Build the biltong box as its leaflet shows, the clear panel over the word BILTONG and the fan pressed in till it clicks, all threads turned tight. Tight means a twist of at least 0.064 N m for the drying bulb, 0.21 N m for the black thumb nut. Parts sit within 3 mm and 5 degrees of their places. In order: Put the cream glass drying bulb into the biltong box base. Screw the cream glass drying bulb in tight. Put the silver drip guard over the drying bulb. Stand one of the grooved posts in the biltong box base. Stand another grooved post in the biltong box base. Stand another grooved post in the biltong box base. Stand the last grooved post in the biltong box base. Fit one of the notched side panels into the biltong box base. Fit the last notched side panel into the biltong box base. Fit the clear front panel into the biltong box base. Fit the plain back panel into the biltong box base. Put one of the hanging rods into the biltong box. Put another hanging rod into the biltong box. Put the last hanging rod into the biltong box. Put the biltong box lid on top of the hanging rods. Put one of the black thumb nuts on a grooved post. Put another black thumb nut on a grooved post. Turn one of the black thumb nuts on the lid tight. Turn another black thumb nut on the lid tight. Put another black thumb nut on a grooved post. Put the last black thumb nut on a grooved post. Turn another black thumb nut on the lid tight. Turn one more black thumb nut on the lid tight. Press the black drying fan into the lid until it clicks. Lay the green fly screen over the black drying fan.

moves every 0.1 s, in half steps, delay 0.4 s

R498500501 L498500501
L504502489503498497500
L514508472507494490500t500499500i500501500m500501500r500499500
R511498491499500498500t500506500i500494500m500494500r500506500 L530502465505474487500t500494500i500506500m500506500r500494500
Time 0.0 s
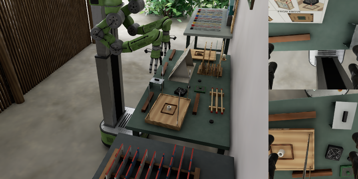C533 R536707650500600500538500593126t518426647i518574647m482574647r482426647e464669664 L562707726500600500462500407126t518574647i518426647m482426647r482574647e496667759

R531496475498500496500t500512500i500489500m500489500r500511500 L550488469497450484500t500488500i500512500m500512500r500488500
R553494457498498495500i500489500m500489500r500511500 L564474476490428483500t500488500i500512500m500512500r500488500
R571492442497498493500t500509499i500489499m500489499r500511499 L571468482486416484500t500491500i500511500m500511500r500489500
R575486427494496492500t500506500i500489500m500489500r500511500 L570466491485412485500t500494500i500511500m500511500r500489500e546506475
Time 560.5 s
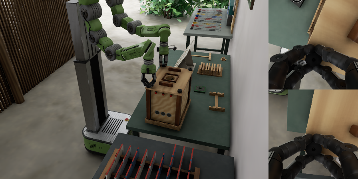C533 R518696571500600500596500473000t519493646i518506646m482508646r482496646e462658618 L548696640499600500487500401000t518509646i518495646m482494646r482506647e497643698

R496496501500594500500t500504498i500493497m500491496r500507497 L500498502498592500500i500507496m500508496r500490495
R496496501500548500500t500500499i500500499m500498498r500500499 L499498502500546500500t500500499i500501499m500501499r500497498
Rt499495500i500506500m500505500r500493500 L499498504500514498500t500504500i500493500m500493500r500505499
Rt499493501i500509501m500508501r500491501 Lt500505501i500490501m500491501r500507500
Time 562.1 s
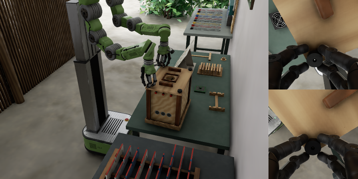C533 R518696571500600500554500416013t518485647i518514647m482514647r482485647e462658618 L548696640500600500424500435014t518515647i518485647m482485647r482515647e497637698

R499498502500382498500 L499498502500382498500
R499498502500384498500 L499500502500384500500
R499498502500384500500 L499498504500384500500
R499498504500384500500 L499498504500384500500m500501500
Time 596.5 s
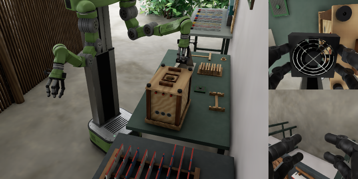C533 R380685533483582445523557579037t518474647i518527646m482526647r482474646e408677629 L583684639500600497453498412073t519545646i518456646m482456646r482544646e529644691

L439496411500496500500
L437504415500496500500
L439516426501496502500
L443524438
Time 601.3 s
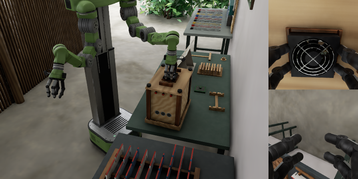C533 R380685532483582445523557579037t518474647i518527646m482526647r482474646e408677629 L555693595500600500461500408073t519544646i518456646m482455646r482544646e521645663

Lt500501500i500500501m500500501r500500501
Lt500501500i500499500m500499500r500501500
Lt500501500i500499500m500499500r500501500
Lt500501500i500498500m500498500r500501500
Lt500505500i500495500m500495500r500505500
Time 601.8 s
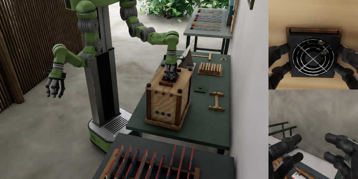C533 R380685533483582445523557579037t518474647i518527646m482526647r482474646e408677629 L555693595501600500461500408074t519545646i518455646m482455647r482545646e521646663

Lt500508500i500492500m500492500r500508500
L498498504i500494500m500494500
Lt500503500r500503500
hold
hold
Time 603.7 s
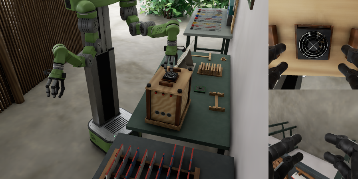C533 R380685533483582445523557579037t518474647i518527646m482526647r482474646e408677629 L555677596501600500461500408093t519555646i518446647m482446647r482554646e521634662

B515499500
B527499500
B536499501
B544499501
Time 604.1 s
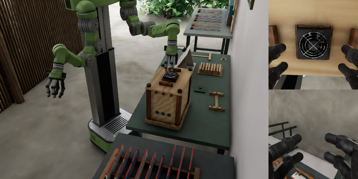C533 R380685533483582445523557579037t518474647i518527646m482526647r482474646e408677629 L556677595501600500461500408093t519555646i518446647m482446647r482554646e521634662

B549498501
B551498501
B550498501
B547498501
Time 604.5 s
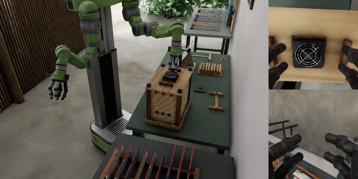C533 R388685525484582445523557579037t518474647i518527646m482526647r482474646e415677622 L563676588501600500461500408093t519555646i518446647m482446647r482554646e528634655

B540498501
B532499501
B522500500
B511500500
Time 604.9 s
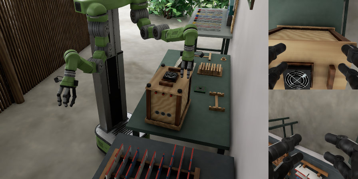C533 R403685509484582445522557579037t518474647i518527646m482526647r482474646e429677607 L579677572500600500461500408093t519555646i518446647m482446647r482554646e542634641

L495496509
hold
hold
hold
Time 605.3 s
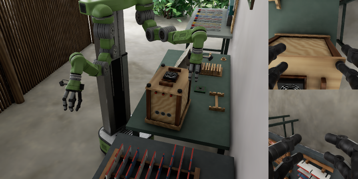C533 R412685500484582445522557579037t518474647i518527646m482526647r482474646e439677597 L587677563500600500462500408093t519555646i518446647m482446647r482554646e552634631

hold
hold
hold
hold
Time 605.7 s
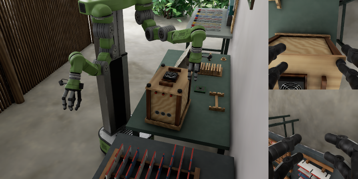C533 R411685501484582445522557579037t518474647i518527646m482526647r482474646e439677597 L586677565501600500462500408093t519555646i518446647m482446647r482554646e552634631

hold
hold
L514512514t499503500i500496500m500497500r500503500
L534528527t499506500i500494500m500494500r500506500
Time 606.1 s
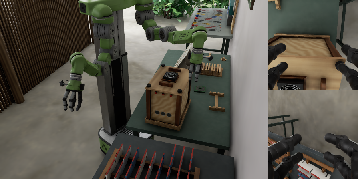C533 R412685500484582445522557579037t518474647i518527646m482526647r482474646e439677596 L587677564500600500462500408093t519555646i518446647m482446647r482554646e552634631

L552544543
L561552551502500499500t500503500
L564560559503500500500
L564560562
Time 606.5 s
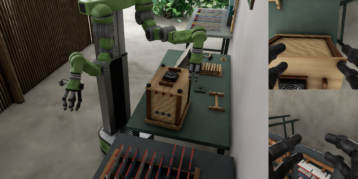C533 R411685500484582445522557579037t518474647i518527646m482526647r482474646e439677596 L589679565501600500462500408096t519556646i518445647m482445647r482555647e553635631

L562562566
L559562568502500499500
L557562572
L554560575
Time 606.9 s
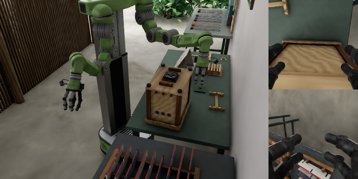C533 R412685500484582445522557579037t518474647i518527646m482526647r482474646e439677596 L601690575500600501462501408104t518560646i518441647m482440647r482560647e558642637

L551560577500498500500
L546560578
L543560581
L539560581
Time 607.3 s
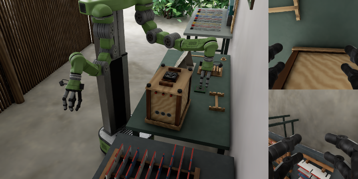C533 R412685500484582445522557579037t518474647i518527646m482526647r482474646e439677596 L614703589500600502462502408104t518560646i518441647m482440647r482560647e563652644

L536560584
L533558586500498500500
L528558587
L523560591500498500500
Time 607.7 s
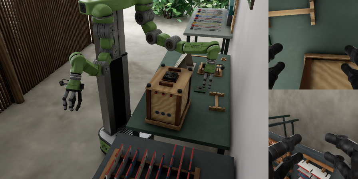C533 R412685500484582445522557579037t518474647i518527646m482526647r482474646e439677596 L623715604500600502462502407104t518560646i518441647m482440647r482560647e566661654

L519558592
L515558593500498500500
L509556592
L505558593500498500500
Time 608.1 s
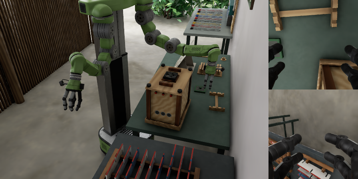C533 R412685500484582445522557579037t518474647i518527646m482526647r482474646e439677596 L630728622500600502463502407104t518560646i518441647m482440647r482560647e567669663

L500556594499498498500
L496556595499496498500
L491552591
L489548586499498498500
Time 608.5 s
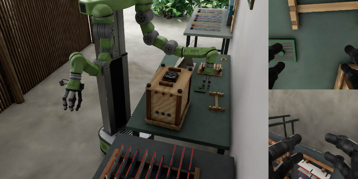C533 R412685500484582445522557579037t518474647i518527646m482526647r482474646e439677596 L633740640499600502464501407104t518560646i518440647m482440647r482560647e565677673

L488538568
L488528550500498500500
L495514527
hold
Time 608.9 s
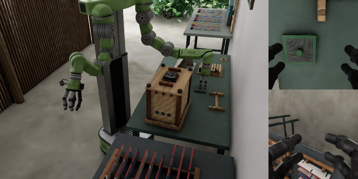C533 R412685500484582445522557579037t518474647i518527646m482526647r482474646e439677596 L632751659500600500466500406104t518560646i518440647m482440647r482560647e560684683

hold
hold
hold
L498498501
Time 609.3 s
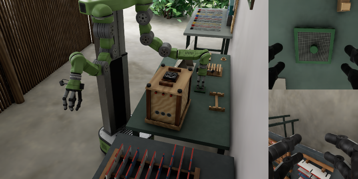C533 R412685500484582445522557579037t518474647i518527646m482526647r482474646e439677596 L631757668500600500467500406104t518560646i518440647m482440647r482560647e556688688

L497498500
hold
L499498498
hold
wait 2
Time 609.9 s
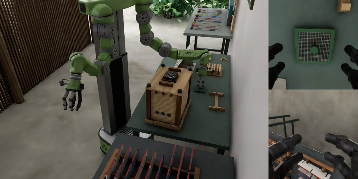C533 R412685500484582445522557579037t518474647i518527646m482526647r482474646e439677596 L631756668500600500467500406104t518560646i518440647m482440647r482560647e556688688

L500516503
L500534503
L498546501
L498546501
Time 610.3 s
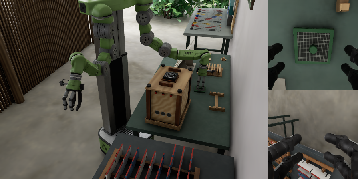C533 R412685500484582445522557579037t518474647i518527646m482526647r482474646e439677596 L631756667500600500467500406104t518560646i518440647m482440647r482560647e556687688

L498540501
L498534501
L500518500
L498506501
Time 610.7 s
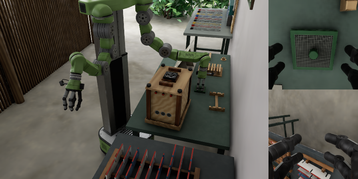C533 R412685500484582445522557579037t518474647i518527646m482526647r482474646e439677596 L631763667500600500467500406104t518560646i518440647m482440647r482560647e557688688

hold
hold
Lt500492500i500504500m500504500r500495500
hold
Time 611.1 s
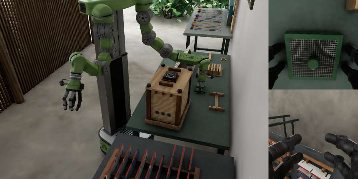C533 R412685500484582445522557579037t518474647i518527646m482526647r482474646e439677596 L631769667500600500467500406104t518560646i518440647m482440647r482560647e558689687

Li500504500r500495500
Lt500499500i500504500m500504500r500495500
Li500504500m500504500r500495500
Lt500500501i500504500m500504500r500495500
L498500501t500498500i500504500m500504500r500494500
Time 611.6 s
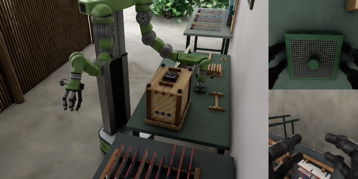C533 R412685500484582445522557579037t518474647i518527646m482526647r482474646e439677596 L631769667500600500467500406096t518554646i518443647m482443647r482557646e558690687

Lt500497500i500505500m500504500r500494500
Lt500497500m500505500r500499500
Lt500501500i500501500m500501500r500499500
Lt500497500i500507500m500506500r500492500
Lt500492500i500513500m500512500r500485500
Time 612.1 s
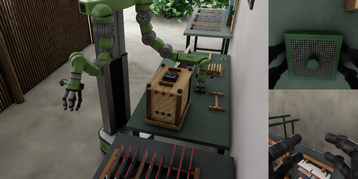C533 R412685500484582445522557579037t518474647i518527646m482526647r482474646e439677596 L631769667500600500467500406089t518552647i518448647m482447647r482551646e558690687

Lt500489500i500517500m500517500r500480500
Lr500481500
L500492503
L500478503
L501462502
L498452501
L498452501
L498460501
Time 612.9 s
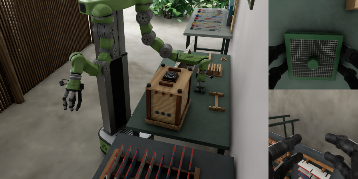C533 R412685500484582445522557579037t518474647i518527646m482526647r482474646e439677596 L631768667500600500467500406085t518550647i518450646m482449647r482550646e558690687

L500470500
hold
hold
hold
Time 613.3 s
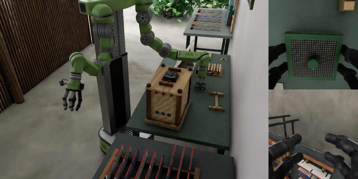C533 R412685500484582445522557579037t518474647i518527646m482526647r482474646e439677596 L631759668501600500467500406085t518550647i518450646m482449647r482550646e556689688

hold
L503486485
L509472463500502500500
L514456438
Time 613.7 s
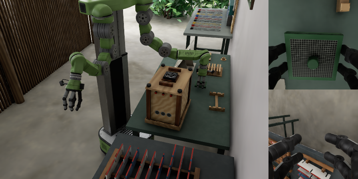C533 R412685500484582445522557579037t518474647i518527646m482526647r482474646e439677596 L631757667500600500467500406085t518550647i518450646m482449647r482550646e556688688

L513448423501502502500
L513440416501504502500
L510438413
L505436412500502500500
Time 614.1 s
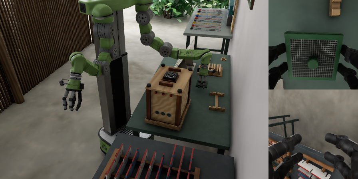C533 R412685500484582445522557579037t518474647i518527646m482526647r482474646e439677596 L632753662500600500466500406085t518550647i518450646m482449647r482550646e558686686

L499436414500502500500
L493434414500502500500
L489434415500502500500
L486436417
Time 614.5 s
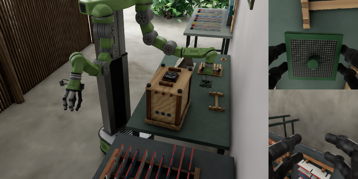C533 R412685500484582445522557579037t518474647i518527646m482526647r482474646e439677596 L634742645499600501465501406085t518550647i518450646m482449647r482550646e564679678

L481434418500502500500
L477432419
L472432420
L469432422497502500500
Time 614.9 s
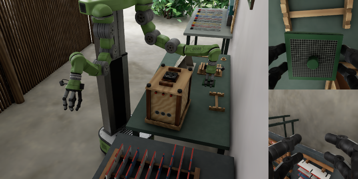C533 R412685500484582445522557579037t518474647i518527646m482526647r482474646e439677596 L633728627500600502463502407085t518550647i518450646m482449647r482550646e568671668

L466432425
L461432429
L457432429
L454430432498500501500
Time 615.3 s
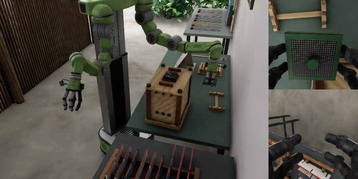C533 R412685500484582445522557579037t518474647i518527646m482526647r482474646e439677596 L628715609500600502463502407085t518550647i518450646m482449647r482550646e569662658

L451430434
L448430437497502500500
L444432439
L444434445497500502500
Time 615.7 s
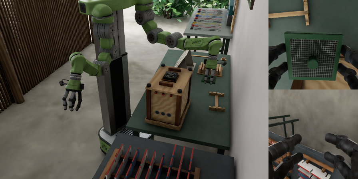C533 R412685500484582445522557579037t518474647i518527646m482526647r482474646e439677596 L620701594500600502462501408085t518550647i518450646m482449647r482550646e567653649

L446436451497500502500
L455450462
L469464474
L483480488
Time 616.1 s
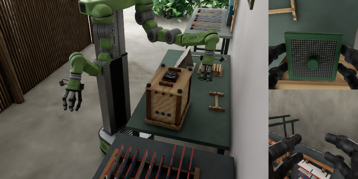C533 R412685500484582445522557579037t518474647i518527646m482526647r482474646e439677596 L609687580500600500461500408085t518550647i518450646m482449647r482550646e563643641

hold
hold
hold
hold
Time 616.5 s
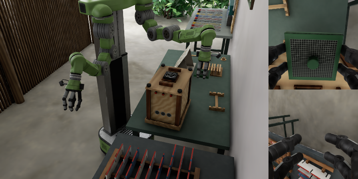C533 R412685500484582445522557579037t518474647i518527646m482526647r482474646e439677596 L601679573499600499461499408085t518550647i518450646m482449647r482550646e560635636

hold
L499498506
hold
hold
hold
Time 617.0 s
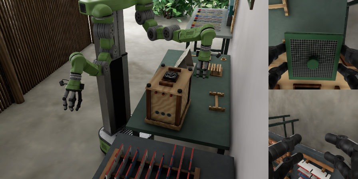C533 R412685500484582445522557579037t518474647i518527646m482526647r482474646e439677596 L601678572499600499461499408085t518550647i518450646m482449647r482550646e559634635

B497499500
B487496500
B473492499
L492494509 B459489499
B449486499
B442484499
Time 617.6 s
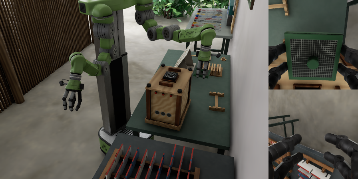C533 R411685500484582445522557579037t518474647i518527646m482526647r482474646e439677597 L600678572499600499461499408085t518550647i518450646m482449647r482550646e559634635

B438482498
B440483498
B446485499
L507504499500500500500 B454487499
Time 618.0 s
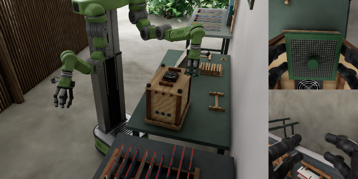C533 R395685509483582445522557579037t518474647i518527646m482526647r482474646e425677604 L584678581499600499461499408085t518550647i518450646m482449647r482550646e545634643

B466490499
B481495500
hold
hold
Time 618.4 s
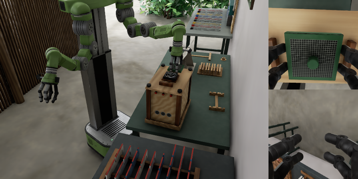C533 R374685520484582445523557579037t518474647i518527646m482526647r482474646e403677616 L563677591500600499461499408085t518550647i518450646m482449647r482550646e523634654

hold
hold
hold
hold
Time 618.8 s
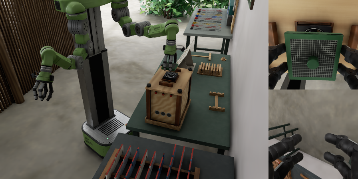C533 R365685526484582445523557579037t518474647i518527646m482526647r482474646e394677621 L554677597500600499460499408085t518550647i518450646m482449647r482550646e515634659

hold
hold
hold
L507512499
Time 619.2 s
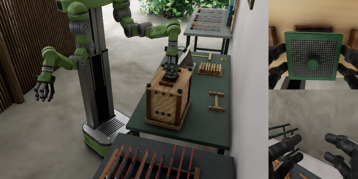C533 R366685525483582445523557579037t518474647i518527646m482526647r482474646e394677621 L556678595500600499461499408085t518550647i518450646m482449647r482550646e515634659

R500498503 L507520499
L504528502
L500532503
L498534504
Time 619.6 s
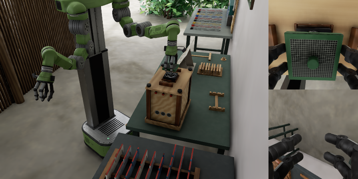C533 R366685525483582445523557579037t518474647i518527646m482526647r482474646e394677621 L555678596500600499460499408085t518550647i518450646m482449647r482550646e515634659

L499530506
L501516504
hold
hold
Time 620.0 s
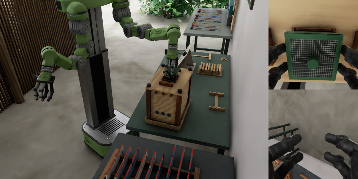C533 R366685525483582445523557579037t518474647i518527646m482526647r482474646e394677621 L556683595499600499461499408085t518550647i518450646m482449647r482550646e515638659

L498498504
hold
hold
L497508505
L495516507
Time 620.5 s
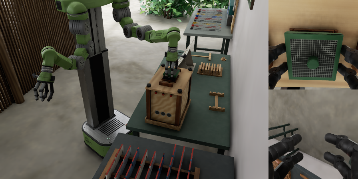C533 R366685525483582445523557579037t518474647i518527646m482526647r482474646e394677621 L557688595499600499461499408085t518550647i518450646m482449647r482550646e515641659

L497518505
L498516504
L498518504
L498520504
